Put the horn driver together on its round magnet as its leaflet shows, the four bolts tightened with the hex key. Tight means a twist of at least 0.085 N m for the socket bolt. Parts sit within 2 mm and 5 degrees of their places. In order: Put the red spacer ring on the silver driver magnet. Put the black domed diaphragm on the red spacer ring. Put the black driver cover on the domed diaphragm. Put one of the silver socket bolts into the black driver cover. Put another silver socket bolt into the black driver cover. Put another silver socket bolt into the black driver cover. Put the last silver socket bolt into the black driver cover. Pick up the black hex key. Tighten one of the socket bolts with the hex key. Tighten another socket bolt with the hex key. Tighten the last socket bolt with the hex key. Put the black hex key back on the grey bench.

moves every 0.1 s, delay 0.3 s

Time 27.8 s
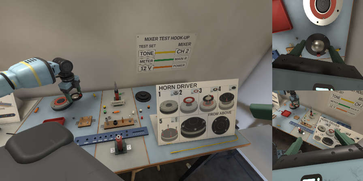C539 R552528285460561568571473565110e626548225 L404616378495600501516500599080e378554306 E530538

L493498501500482501500
L493497502500482500500
L492500501500483500500
L492500502500482500500
L492500502500482500500
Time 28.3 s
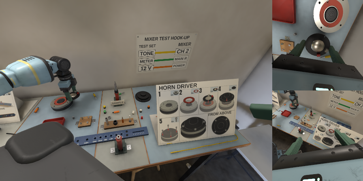C539 R552528285460561568571473565110e626548225 L400614379494600499481500598080e378553307 E530538

L493500501500482500500
L493500501500482500500
L493501501500482500500
L493502502500482500500
L493502502501482500500
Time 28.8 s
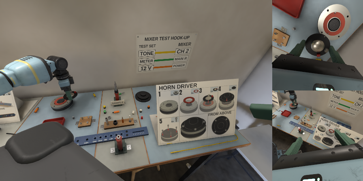C539 R552528285460561568571473565110e626548225 L395614380495600497449501586080e379553307 E530538

L492503502501482501500
L492503501500482501500
L493503501500482500500
L493503501500483500500
L494503502500485500500
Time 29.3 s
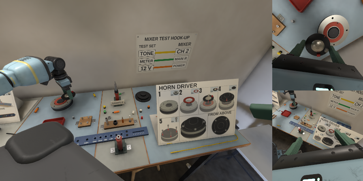C539 R552528285460561568571473565110e626548225 L391616381496600496423500563080e379553307 E530538

L495502502500487500500
L496501501500490500500
L498501500500493500500
L499501500500496500500
hold
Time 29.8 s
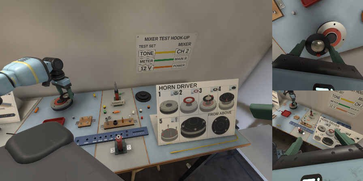C539 R552528285460561568571473565110e626548225 L388617381498600494408500538080e380554308 E530538

hold
L491502500
L481505500
L474508499
L472510499
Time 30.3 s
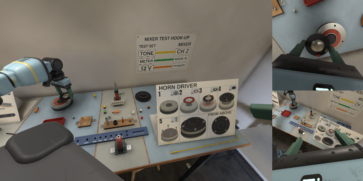C539 R552528285460561568571473565110e626548225 L387617382498600494406500534080e380554308 E530538

L479510499
L488509500
L494505500
hold
hold
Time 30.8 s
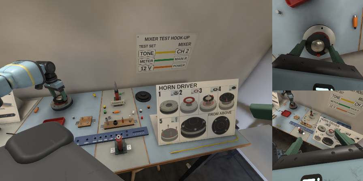C539 R552528285460561568571473565110e626548225 L375622381499600494406501534080e380555308 E530538

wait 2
L501501500
L501502500
L500503500
L500504500
L500505500
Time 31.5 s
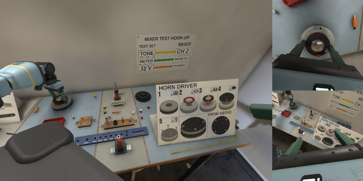C539 R552528285460561568571473565110e626548225 L374623381498600494406500534080e380555308 E530538

L500504500
L500504500
L500504500
L500504500
L500503500
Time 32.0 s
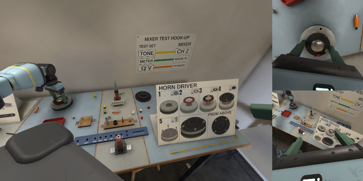C539 R552528285460561568571473565110e626548225 L374625381498600494406500534080e380556309 E530538

hold
hold
L500501500500500500513
hold
hold
hold
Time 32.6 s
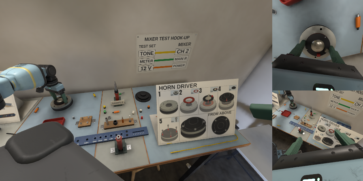C539 R552528285460561568571473565110e626548226 L374627381499600494406501534080e381556309 E530538

L500495501
L501487502
L502480504
L503476507
L503477508
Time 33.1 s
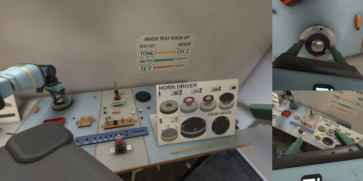C539 R552528285460561568571473565110e626548225 L374627381499600494406501534093e381556309 E530538

L503483506
L501490504
hold
L500499500
hold
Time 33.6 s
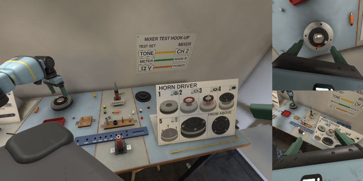C539 R552528285460561568571473565110e626548225 L375615384499600494406501534093e382554311 E530538

hold
L505493501501504501507e498494499
L511485501501508503500
L517476501501511504500
L522471502501513505500
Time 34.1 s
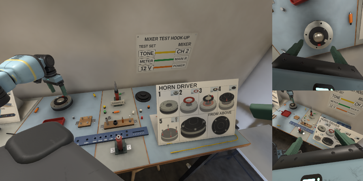C539 R552528285460561568571473565110e626548225 L376614385498600494406500534093e383554311 E530538

L526466503502516506500
L527465503502517506500
L528464503501517506500
L528465503501517506500
L528468503501517506500
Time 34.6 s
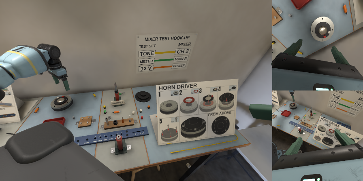C539 R553528285460561568571473565110e626548225 L387599386488599500418490557100e382551310 E530538

L529471503502518506500
L529475504502518506500
L529477504502517506500
L531481504501517506500e511492509
L531485504501517507500
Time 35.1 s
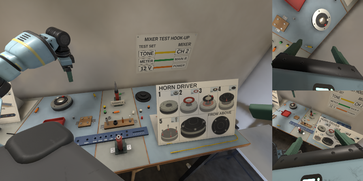C539 R553528285460561568571473565110e626548225 L401582387478597508440481578100e385548313 E530538

L531489503502517507500
L532492503502517506500
L532496504502517506500
L532498504502517506500
L533500504502518506500
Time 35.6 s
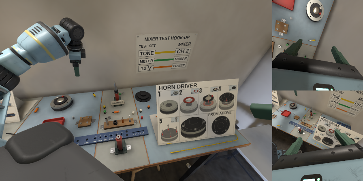C539 R552527285460561568571473565110e626548225 L418572389471594520472472592100e391544318 E530538

L533501504502518506500
L533501504502517506500
L534501504501517506500
L534501504501517506500e514495507
L535501504502517506500
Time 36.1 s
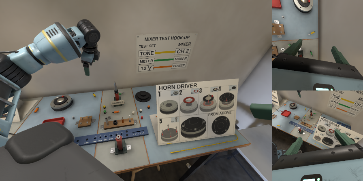C539 R552527285460561568571473565110e626548225 L437571391469588535510466594100e398544323 E530538

L534500504502517506500
L533501503502517506500
L534501503502518506500
L534501504502518506500
L534501504502517506500
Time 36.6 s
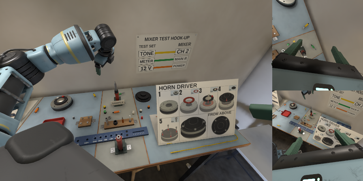C539 R553528285460561568571473565110e626548225 L456572393472583547544467584100e407542328 E530538

L534501504502517506500
L535501503502517506500
L534500503502517506500
L535501503502518506500e516497504
L535501503502517506500e518495504
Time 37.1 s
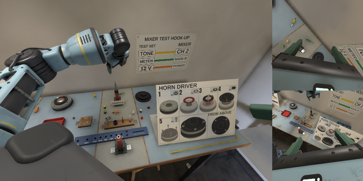C539 R553528285460561568571473565110e626548225 L476572395480579559573471563100e416542331 E530538

L535500503502517507500
L535500503502518506500
L533505502502518506500
L531510502502517506500
L529520502502517506500
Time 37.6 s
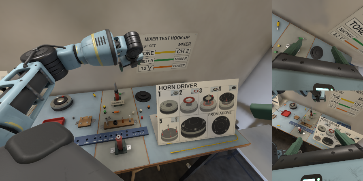C539 R552527285460561568571473565110e626548225 L495572396492574566592480534100e426540334 E530538

L525530502502517506500
L518541501502516506500
L511548501502514505500
L506553500501513504500e497519500
L502552500501511503500
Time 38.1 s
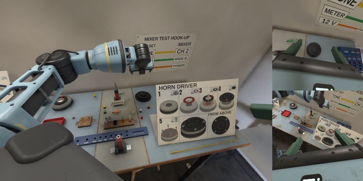C539 R552527285460561568571473565110e626548226 L511583398506572569600491502100e434544335 E530538

L500546500501509503500
L500542499501507503500
L501529500501505502500
L501520500500504501500
L500510500
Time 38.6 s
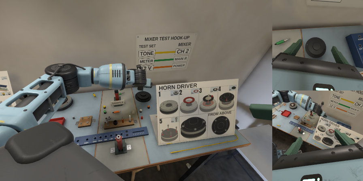C539 R553528285460561568571473565110e626548225 L513610398515571569598499480100e433555335 E530538

hold
hold
hold
L502506503500500500464
L504513507
L505518509
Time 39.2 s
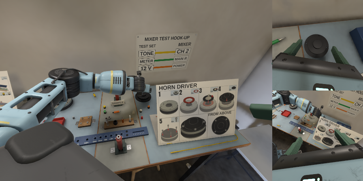C539 R553528285460561568571473565110e626548225 L513618398517571568597500476100e433560335 E530538

L505518509
L504516508
L503512507501500500500
L501510506
L501509504
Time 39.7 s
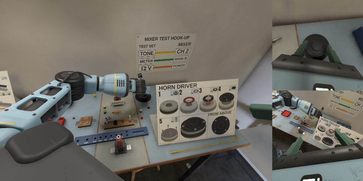C539 R553528285460561568571473565110e626548225 L515624401517571568597500476064e438564335 E530538

L501505502
L500502501
hold
hold
L500500500500500500470
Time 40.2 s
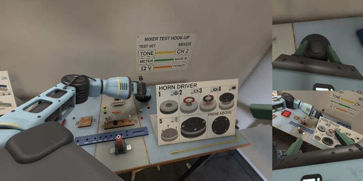C539 R552528285460561568571473565110e626548225 L516630404517570569597500476064e441567334 E530538

hold
hold
hold
hold
L500500500500500500492
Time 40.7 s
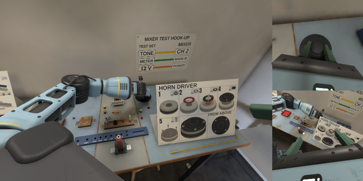C539 R552528285460561568571473565110e626548225 L516630404517570569597500476043e441567334 E530538

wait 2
L500489500
L500478499
L499469496500501500500e491481503
L498466490500504500500
L494466478500509500500
L490470466499514500500
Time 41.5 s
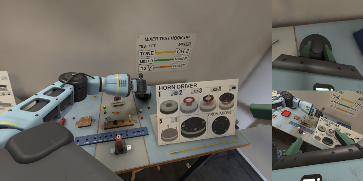C539 R552528285460561568571473565110e626548225 L516624404517570569597500476042e440564334 E530538

L489472458499517500500
L489472455500518500500
L488476454500518500500
L488479453499519500500
L488484453499519500500
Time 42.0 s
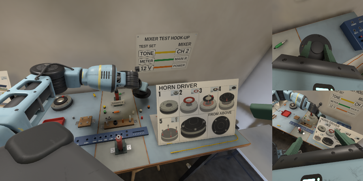C539 R552527285460561568571473566110e626548225 L512608390530570564590500457042e423554333 E530538

L488487453499519499500e466492483
L488490457500517500500
L490493463500515500500
L493495472499511500500
L495497482499507500500
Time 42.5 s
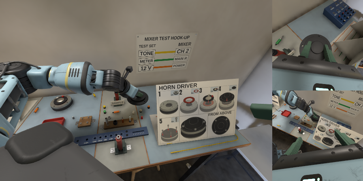C539 R552527285460561568571473566110e626548225 L504596362552570549568500427042e402549325 E530538

L498498491500504500500
L500500497
hold
hold
B500500501
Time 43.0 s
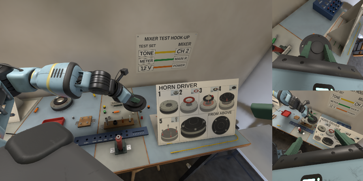C539 R552527285460561568571473565110e626548226 L501594350559570540556500417042e393548320 E530538

B498502509
B495506525
B491510541
B488513554
B486515562
B485515565
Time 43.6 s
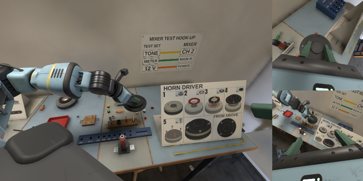C539 R552527285460561568571473566110e626548223 L501594350558571540556500417042e394548321 E530538

B486514563
B488513556
B491510544
B494507528
B497503511
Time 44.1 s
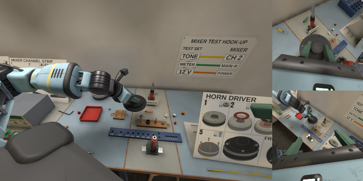C539 R552527285460561568571473566110e627548223 L501594351559570540556500417042e396549322 E530538

B500500502
B502500502
B502502505
B503504508
B503504510
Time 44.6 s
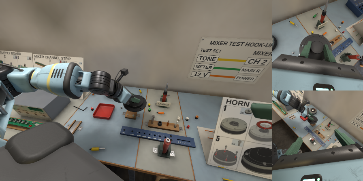C539 R552527285460561568571473565110e626548226 L501594350559570540556500417042e393549320 E530538

B504505512
B505505513
B505506514
B505506515
B506507516
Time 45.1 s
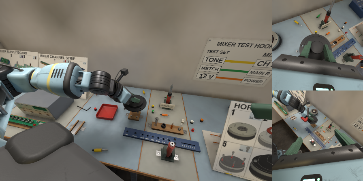C539 R552527285460561568571473565110e626548225 L501594351559570540556500417042e393549320 E530538

B506507517
B506507517
B506507517
B506506516
B506506515
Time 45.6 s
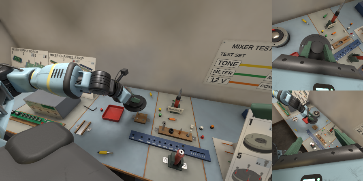C539 R552527285460561568571473565110e626548224 L501594350559570540556500417042e394548320 E530538

B505506514
B505505513
B504505512
B503504510
B503503508
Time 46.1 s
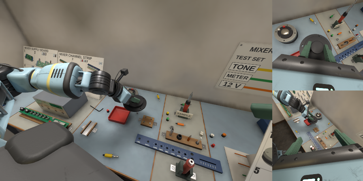C539 R552527285460561568571473565110e626548224 L501594350559570540556500417042e393548320 E530538

B502502506
B501501504
hold
hold
hold
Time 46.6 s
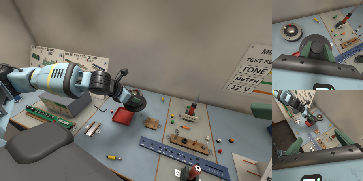C539 R552527285460561568571473565110e626548225 L501594350559570540556500417042e393548320 E530538

hold
hold
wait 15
L495504509500499500500
L489508519500498500500
L484513528500496500500
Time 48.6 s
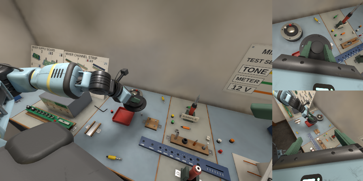C539 R552527285460561568571473565110e626548225 L501594350559570540556500417042e393548320 E530538

L480516535500495500500
L477518541500495500500
L476518543500494500500
L478517539501494500500
L481515534501495500500
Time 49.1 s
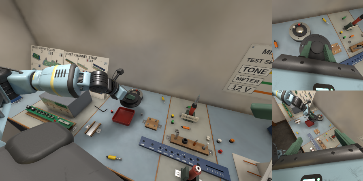C539 R552527285460561568571473565110e626548225 L495600362556571543561500420042e390550318 E530538

L485511525500497500500
L490507517500498500500
L495503508
L499501502
L500500500
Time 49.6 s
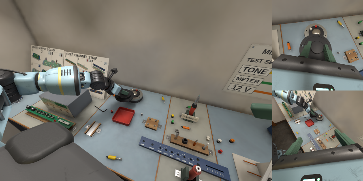C539 R552527285460561568571473565110e626548225 L484608382553570548567500426042e390553318 E530538

hold
L501500501
L507501506
L514503513e515497511
L521505519
L524505523
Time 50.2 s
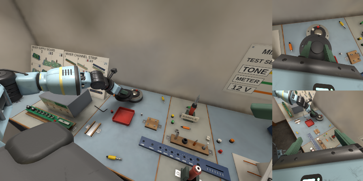C539 R552527285460561568571473565110e626548226 L484609385552570549568500427042e391553318 E530538

L525506523500499500500
L523504522
L518505517
L512507512
L506508506
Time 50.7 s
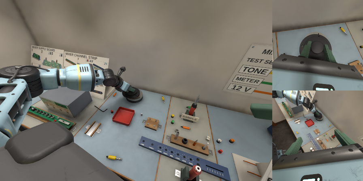C539 R552527285460561568571473565110e626548225 L496613396552570548568500427042e404553326 E530538

L502509502
L500510500
L500509499
L500505500
hold
